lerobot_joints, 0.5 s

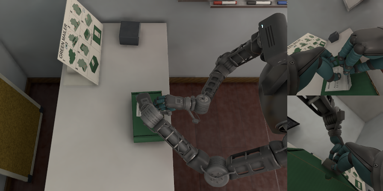R joints 18 15 -54 112 -57 -63 69, 559 -10 884, 82 -3 -57, 57 -1 82, 0, tips 15 39 124, 21 52 125, 4 52 125, -12 51 123. L joints 54 14 -45 78 69 -70 -32, 608 -30 875, 4 -15 -99, -29 94 -16, 31, tips 17 -24 124, 21 -70 125, 4 -70 125, -13 -71 122. Torso joints 247. Base. Camera 615 545 2147, 0 -44 -90, -100 0 0
{"right_j1.pos": 18.0, "right_j2.pos": 15.0, "right_j3.pos": -53.7, "right_j4.pos": 111.8, "right_j5.pos": -57.4, "right_j6.pos": -62.9, "right_j7.pos": 68.9, "right_grip.pos": 0, "right_thumb_x.pos": 14.8, "right_thumb_y.pos": 38.9, "right_thumb_z.pos": 124.4, "right_index_x.pos": 20.9, "right_index_y.pos": 51.6, "right_index_z.pos": 125.3, "right_middle_x.pos": 4.2, "right_middle_y.pos": 52.4, "right_middle_z.pos": 124.6, "right_ring_x.pos": -12.4, "right_ring_y.pos": 50.8, "right_ring_z.pos": 122.5, "left_j1.pos": 54.0, "left_j2.pos": 13.9, "left_j3.pos": -44.6, "left_j4.pos": 77.5, "left_j5.pos": 69.5, "left_j6.pos": -70.4, "left_j7.pos": -31.7, "left_grip.pos": 32, "left_thumb_x.pos": 17.0, "left_thumb_y.pos": -24.4, "left_thumb_z.pos": 124.1, "left_index_x.pos": 21.0, "left_index_y.pos": -69.9, "left_index_z.pos": 125.2, "left_middle_x.pos": 4.0, "left_middle_y.pos": -70.0, "left_middle_z.pos": 124.8, "left_ring_x.pos": -12.8, "left_ring_y.pos": -71.0, "left_ring_z.pos": 121.8, "t1.pos": 246.6, "forward.pos": 0.0, "left.pos": 0.0, "turn_left.pos": 0.0}

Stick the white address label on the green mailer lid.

{"right_j1.pos": 18.4, "right_j2.pos": 15.1, "right_j3.pos": -54.0, "right_j4.pos": 112.6, "right_j5.pos": -56.9, "right_j6.pos": -63.8, "right_j7.pos": 68.5, "right_grip.pos": 22, "right_thumb_x.pos": 15.0, "right_thumb_y.pos": 26.1, "right_thumb_z.pos": 123.3, "right_index_x.pos": 20.7, "right_index_y.pos": 62.4, "right_index_z.pos": 125.6, "right_middle_x.pos": 4.2, "right_middle_y.pos": 63.0, "right_middle_z.pos": 125.0, "right_ring_x.pos": -12.4, "right_ring_y.pos": 64.3, "right_ring_z.pos": 121.5, "left_j1.pos": 53.0, "left_j2.pos": 14.0, "left_j3.pos": -44.7, "left_j4.pos": 77.4, "left_j5.pos": 69.3, "left_j6.pos": -69.4, "left_j7.pos": -32.5, "left_grip.pos": 35, "left_thumb_x.pos": 11.2, "left_thumb_y.pos": -21.4, "left_thumb_z.pos": 125.0, "left_index_x.pos": 21.0, "left_index_y.pos": -70.4, "left_index_z.pos": 125.0, "left_middle_x.pos": 4.1, "left_middle_y.pos": -70.3, "left_middle_z.pos": 124.5, "left_ring_x.pos": -12.8, "left_ring_y.pos": -70.5, "left_ring_z.pos": 121.8, "t1.pos": 245.6, "forward.pos": 0.0, "left.pos": 0.0, "turn_left.pos": 0.0}
